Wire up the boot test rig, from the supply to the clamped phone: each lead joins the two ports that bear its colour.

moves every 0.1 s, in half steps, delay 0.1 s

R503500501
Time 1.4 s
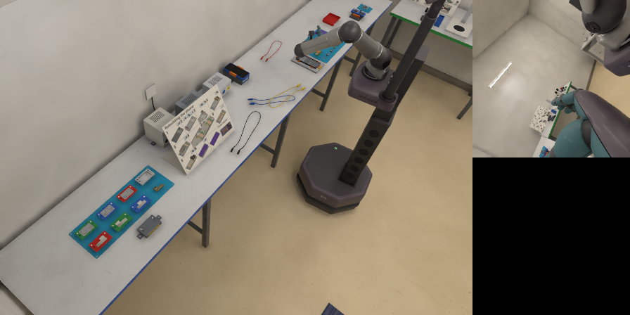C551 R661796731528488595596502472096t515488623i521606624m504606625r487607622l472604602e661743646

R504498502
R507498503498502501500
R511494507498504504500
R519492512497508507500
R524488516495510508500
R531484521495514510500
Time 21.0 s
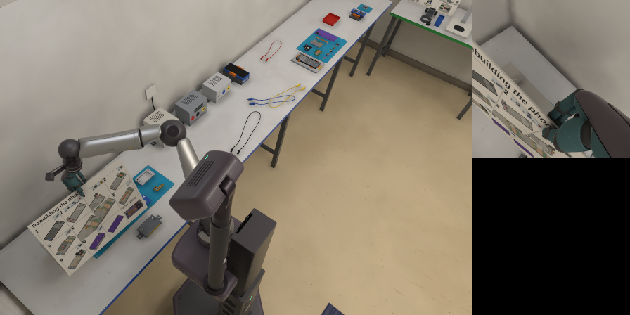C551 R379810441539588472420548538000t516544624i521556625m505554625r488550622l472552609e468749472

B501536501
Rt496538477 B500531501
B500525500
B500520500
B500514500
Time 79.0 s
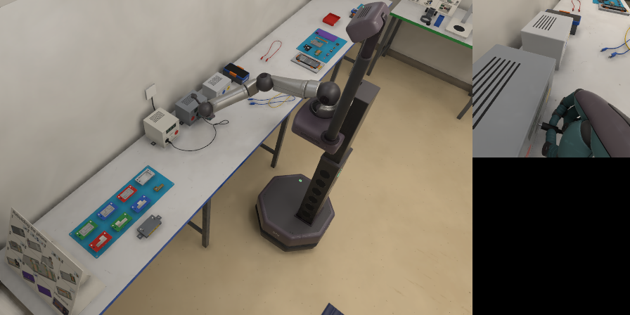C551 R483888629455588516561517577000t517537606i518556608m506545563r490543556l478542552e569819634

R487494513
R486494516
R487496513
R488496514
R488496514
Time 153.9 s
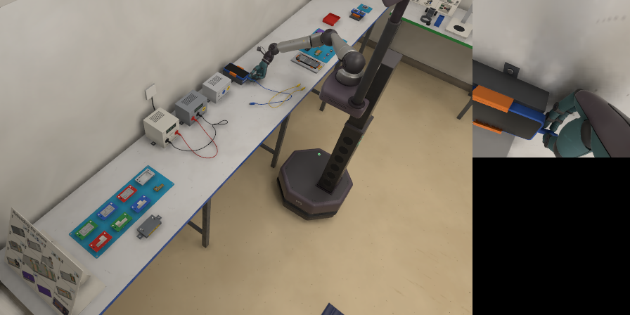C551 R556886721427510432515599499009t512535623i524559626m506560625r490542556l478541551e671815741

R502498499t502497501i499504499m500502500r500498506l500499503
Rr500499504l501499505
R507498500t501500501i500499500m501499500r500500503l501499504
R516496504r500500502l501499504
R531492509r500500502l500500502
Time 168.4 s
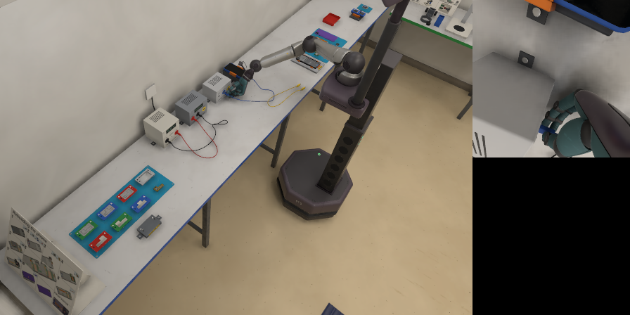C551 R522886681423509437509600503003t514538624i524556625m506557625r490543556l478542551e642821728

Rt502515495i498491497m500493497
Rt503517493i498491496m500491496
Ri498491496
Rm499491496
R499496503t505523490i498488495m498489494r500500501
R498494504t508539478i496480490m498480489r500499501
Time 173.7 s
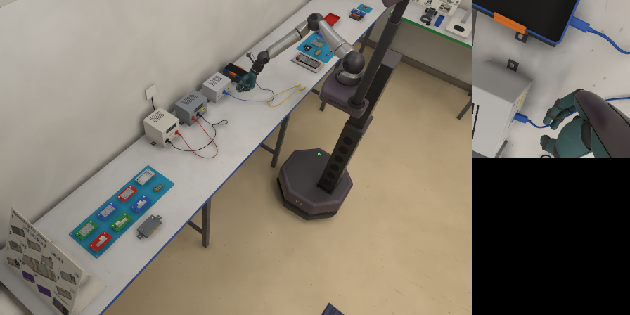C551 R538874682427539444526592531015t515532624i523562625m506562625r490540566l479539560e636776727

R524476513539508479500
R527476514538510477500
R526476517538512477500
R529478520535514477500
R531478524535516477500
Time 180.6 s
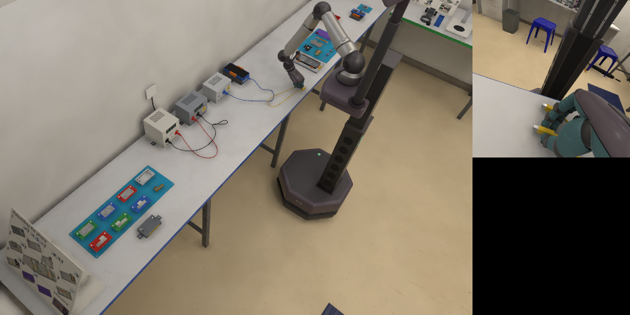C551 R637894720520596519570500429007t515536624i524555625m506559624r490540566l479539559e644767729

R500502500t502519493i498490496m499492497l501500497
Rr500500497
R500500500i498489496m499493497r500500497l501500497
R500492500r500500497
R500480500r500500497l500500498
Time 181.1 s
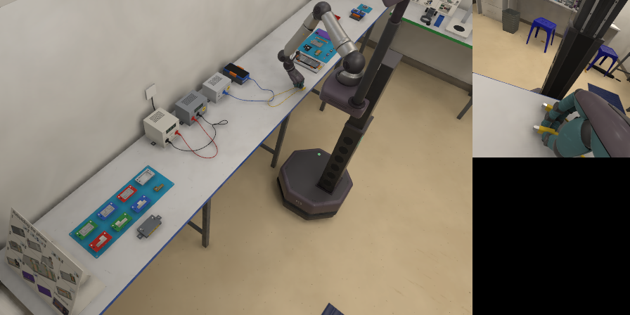C551 R637894721520596520570500429003t515538624i524554625m506558624r491540561l480539555e644767729

R502466499t502514495i498491496m500495498r500500497l500500498
R502456499t502511496i498493497m500496499l500501498
R502452499r499501498
R502454499l500501499
R503468498l500501499
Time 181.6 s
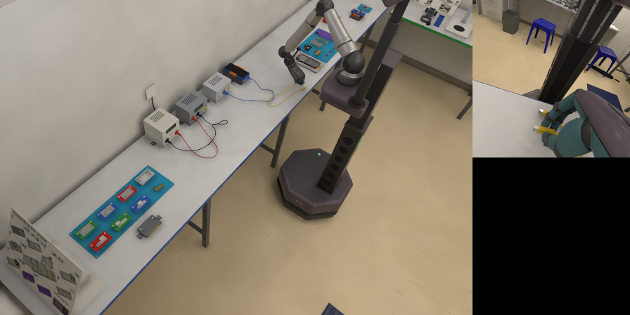C551 R637885721519596520570500428004t515537624i524554625m506558625r490540558l479540552e647759727

Rr500501499
hold
Rr500501499l500501499
hold
R499496498
R488486491504492507500r500502499e491478482
R475474482511482514500e487458468
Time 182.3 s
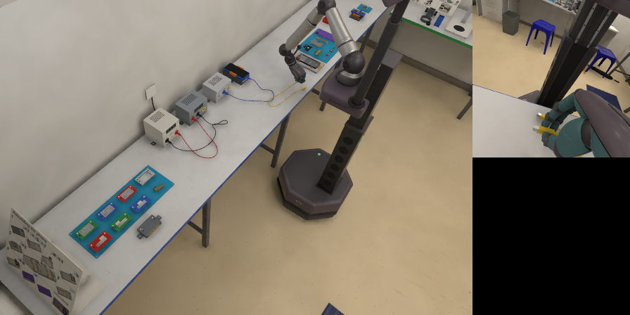C551 R637883720519596520570501429004t515537624i524554625m506558625r490541556l478542551e648757726

R462468472514474519500
R456466466516470523500
R450472465516470526500
R449476463514470527500
R449482463514470527500
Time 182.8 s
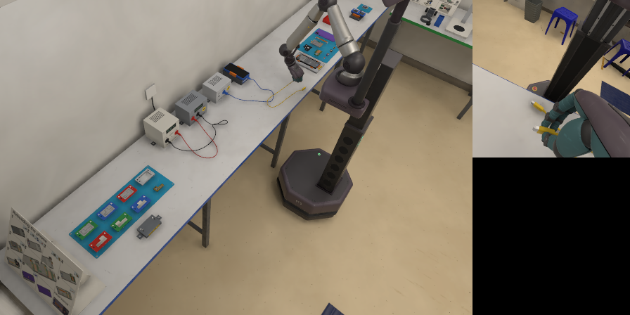C551 R627876715498595532581520446004t515537624i524554625m506558625r490543556l478542551e645745716

R448484461512468528500
R448488464510468529500
R448490464508468528500
R448494464506468529500
R448496464504468530500
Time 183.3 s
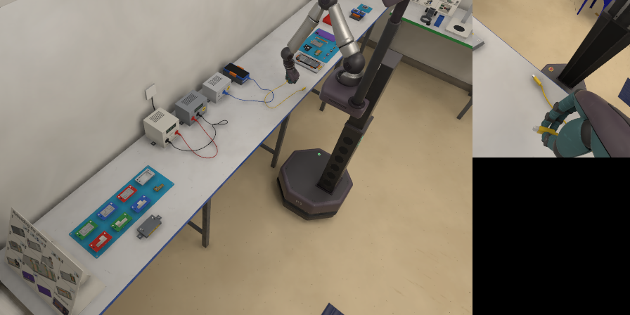C551 R613873706469588536585542469004t515537624i524554625m506558625r490543556l478542551e641738706

R448498464503470531500
R447500467502470529500
R445502468500470531500
R444504469500468531500
R445504470497468530500
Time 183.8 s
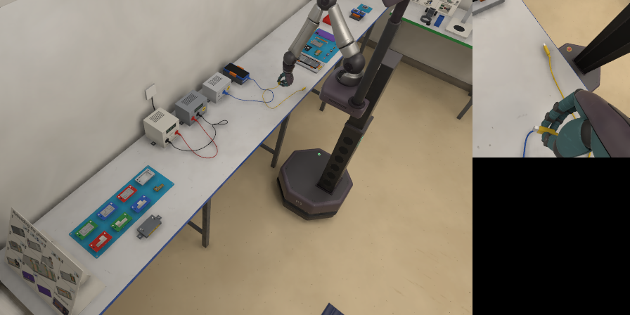C551 R599873698442577527578562490004t515537624i524554625m506558625r490543556l478542551e637736699

R445504470495468531500t503511496
R446506472493470530500
R446510469492468529500t503512496i498492497m500495498
R446512472491468527500t502514495i498491496m500494497
R442512474489468528500t502512496i498492497m500495498
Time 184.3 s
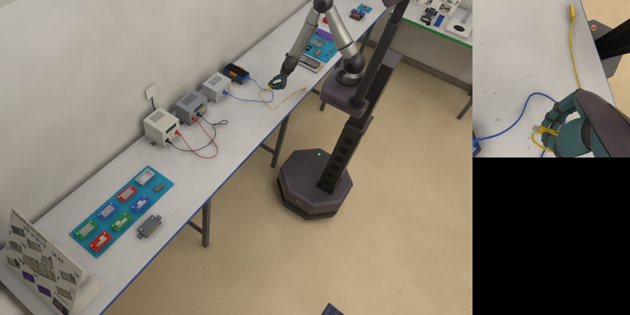C551 R585874691422562507562578505004t515537624i523554625m506557624r490543556l478542551e633739699

R440510478487468529500t502514495i498491496m499495497
R438512479487468529500t503516494i498490496m499494497
R437512482484468528500t503517494
R437516482483468526500
R437518485482468525500
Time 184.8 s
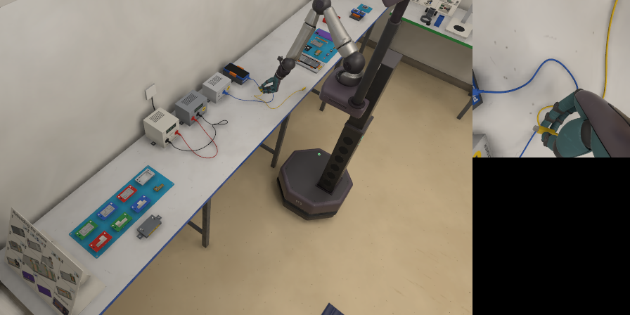C551 R570877684412543480543590508003t515537624i524554625m506557624r490543556l478542551e640756721

R435520486482468525500
R434522488480468524500
R435522490479468522500
R435524493476468519500
R435526497478470518500
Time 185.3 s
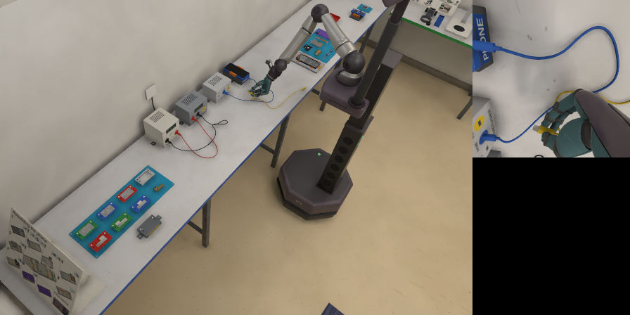C551 R554882680415520451523597500003t515537624i524554625m506557624r490543556l478542551e642777731

R441528499479472515500t502514495i498491496m500495498
R450524502479476512500t503516494i497490496m500494497
R471516502486484508500t502514495i498491497m500495498
R489506502t503516494i498490496m500494497
Rt502514495i498490496m500495498
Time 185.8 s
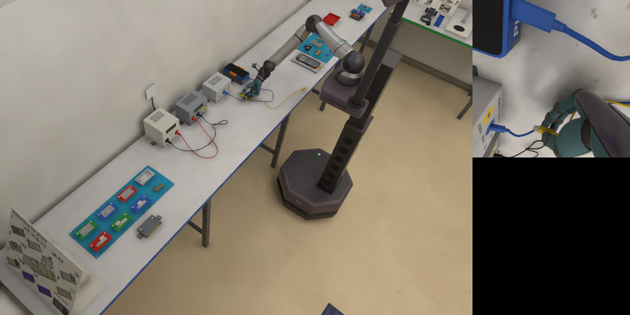C551 R544886680423506436516598491003t515537624i524554625m506557624r490543556l478542551e639790731

Rt502511497i498492497m500496499
Rt502511496
R498498501m499496498
R489498509
R477498516501502502500
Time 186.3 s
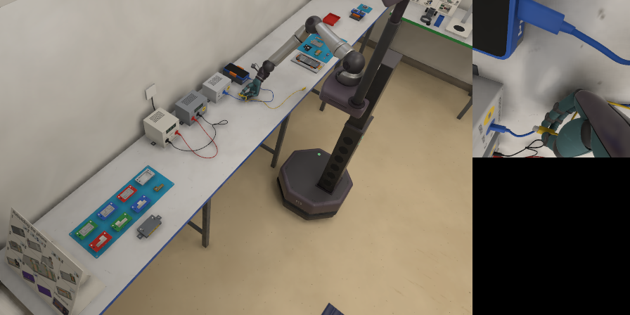C551 R544886680423506436515598491004t515537624i524554625m506557624r490543556l478542551e638790730

R466500525
R461500528503504501500
R461500528503504501500
R464498526
R470498523501502502500
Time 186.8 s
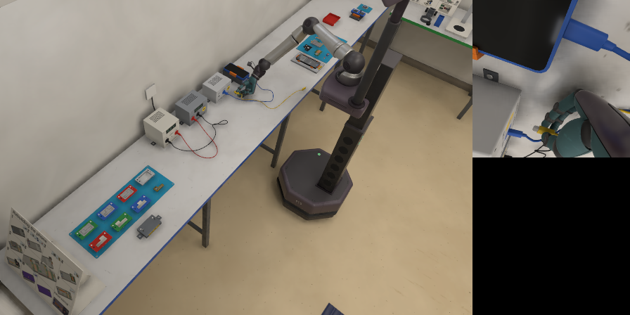C551 R536886686422506438514599492004t515537624i524554625m506557624r490543556l478542551e634791727

R475498520
R483500515
R487498510
R491498508
R492498507
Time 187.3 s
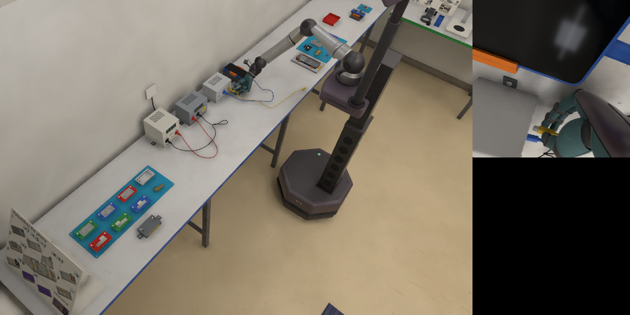C551 R530886689422506438514599492004t515537624i524554625m506557624r490543556l478542551e631792725

R494498506
R496498505
R497498502
R495498503
Rt503513496
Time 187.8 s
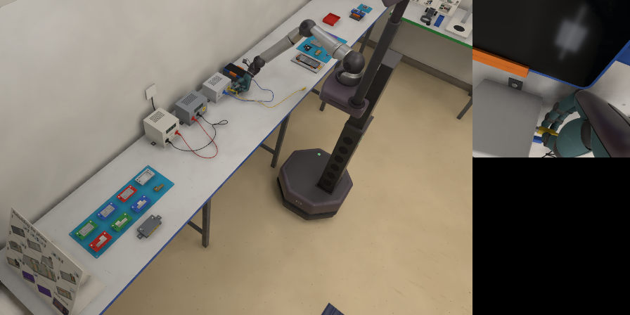C551 R529886690422506438514599492004t514537624i524554625m506557624r490543556l478542551e630793725

Rt503514495i498491496m500495498
R499498503t503516494i498490496m500494497
Rt504517494m500493497
hold
Rt505522491i497487494m499491496r500500501
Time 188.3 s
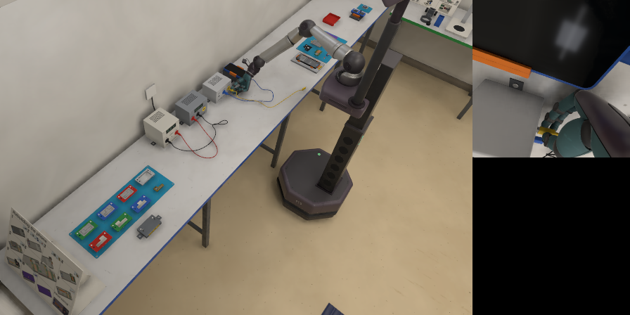C551 R529886691422506438514599492003t514537623i524553625m506557624r490543556l478542551e630793724

R498496504t508538478i495479488m498483490l500500501
R494496506t510548465i493472483m498476485
R491494508t511548465
R491492508t512548465i493471483
R489490509m497475485r499500499l500500499
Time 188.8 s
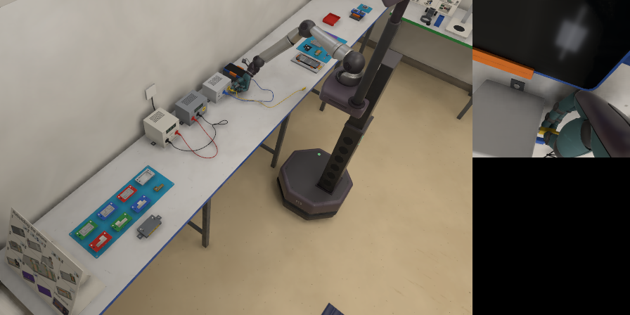C551 R528886691422506438514599492001t512540622i523553625m507557624r490543557l478542552e629793724

R487490510
R486488511
R486486511
R486486511i493469482m498475484
R484484512
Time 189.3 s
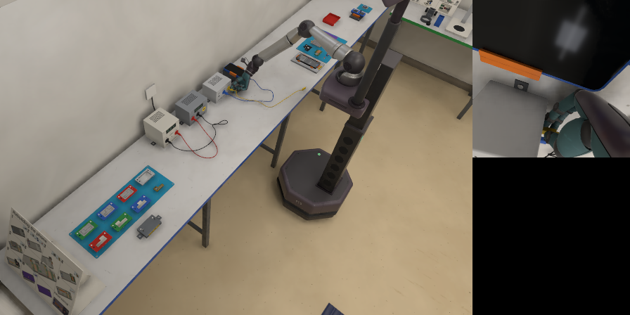C551 R527886692422506438515599492001t512540622i523554626m506557624r489543556l478542551e628793723

Ri493468481m498474484
Rt512546465i493470482m498475484
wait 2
R489488509
R493492504
R497494502501502502500
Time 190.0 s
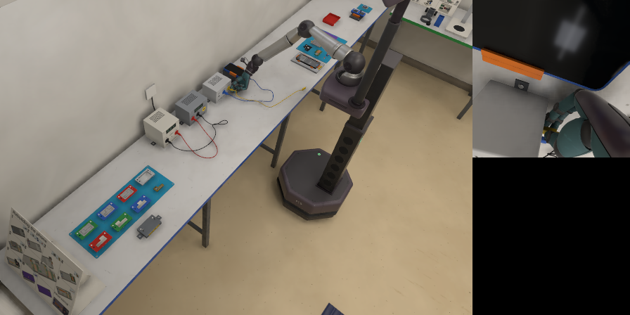C551 R527886692422507437515598492000t512541622i523555626m506558624r489543556l478542551e628793723

R500498500
R503498501500500500500
R506498499i493471483
hold
hold
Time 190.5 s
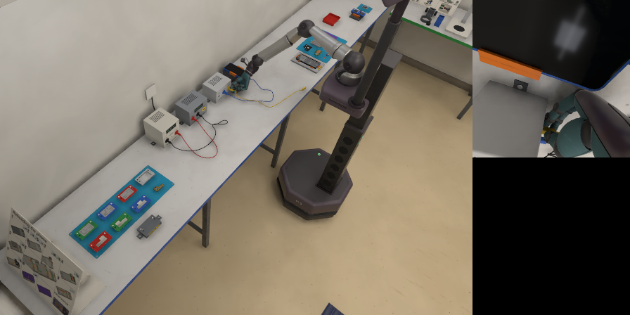C551 R527886692422507438516598491001t512540622i524554626m506557624r489543556l478542551e628792723

Rt510543471i494475486m498478487
Rt508538477i495478489m498481490r500501499
Rt509542472i494475486m498479487
Rt507536480i495480490m497482490
Rt502513495i499493497m498494497r500499500
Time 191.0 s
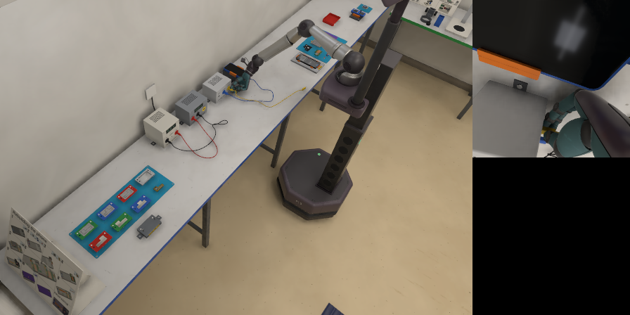C551 R527886692422507438516598492001t513540623i524554626m508557624r490544555l478542551e629792723

Rt500499500i499501500m499501500
Rt499497500i499503500m499503500
Rt499496500i500505500m500504500
Rt501494500i500507499m499506500r500499502l501499504
Rt502495501i499505500m499503501r500498506l500499503
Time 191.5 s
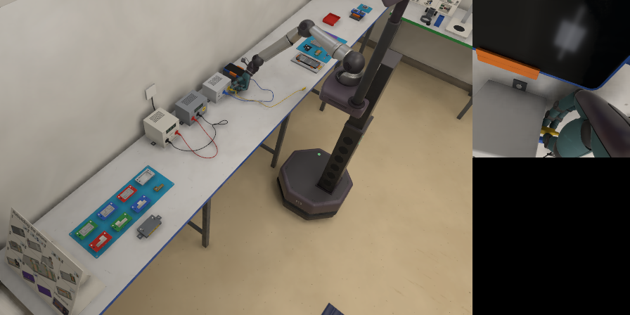C551 R528886692422507437515598491012t513534623i524560625m507563625r490542556l478541552e629792723

Ri499502500m499499501r500499505l501498505
Rl500499502
R511498503r500500505l500500502
R522496505r500499505l501500502
R537490510r500499503l501500502
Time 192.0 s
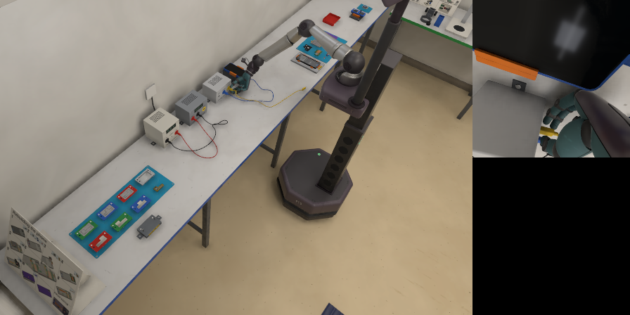C551 R529886692422507437515598492016t514531624i523562625m506562626r490540565l478540557e630792724

R549486512r500500501
R552482508r500500501l500500502
R549480500500504500500
R541480491500518500500
R536484485500532500500l501499501
